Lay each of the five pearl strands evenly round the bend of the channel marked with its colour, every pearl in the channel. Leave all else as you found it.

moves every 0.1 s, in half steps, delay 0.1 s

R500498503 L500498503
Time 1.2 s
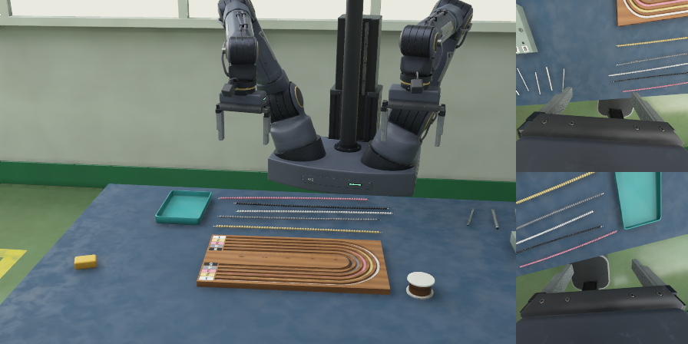C522 R490630630500600500404500529110e485557707 L588618592500600500404500529110e625556662

R500500503 L500500503
hold
Re498490496 Le500490497
R502500501e498482493 Le500482497
Re496478492 Le501476496
Re496478492 Le499476494
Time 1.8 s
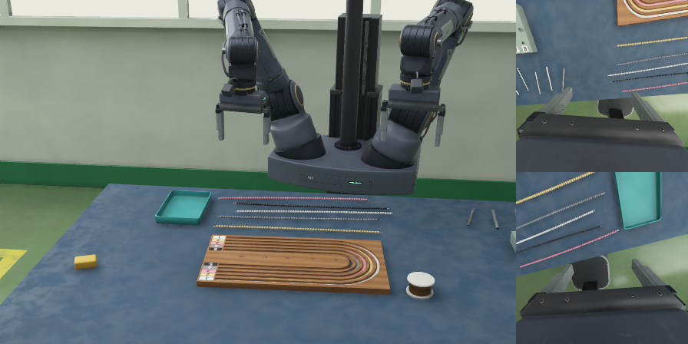C522 R490630630500600500404500529110e485555706 L588618592500600500404500529110e625554662

Re496474492 Le499472494
Re496470489 Le498468493
Re495466488 L502500501e499464492
Re496464486 Le499462492
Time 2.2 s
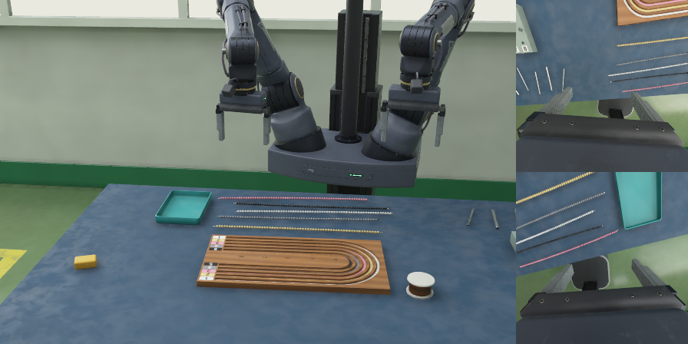C522 R491630630500600500404500529110e484550705 L588618592500600500404500529110e625548661

Re494464485 Le498462490
Re496466483 Le498464490
Re496466483 Le497464487
Re496466483 Le497464487
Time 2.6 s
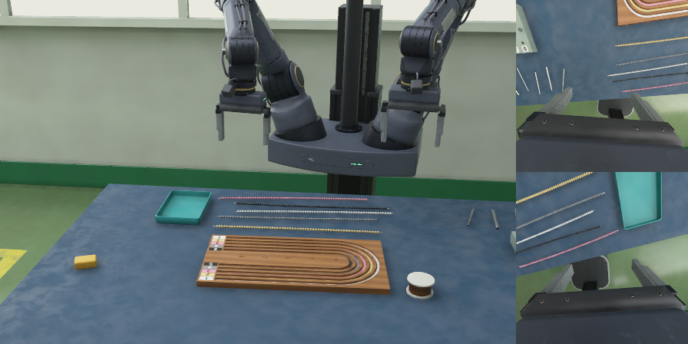C522 R490630630500600500404500529110e483542702 L588618592500600500404500529110e625540659

Re494468482 Le496464486
Re494468482 Le496464486
Re495468481 Le496466486
Re497472482 L500498503e496470486
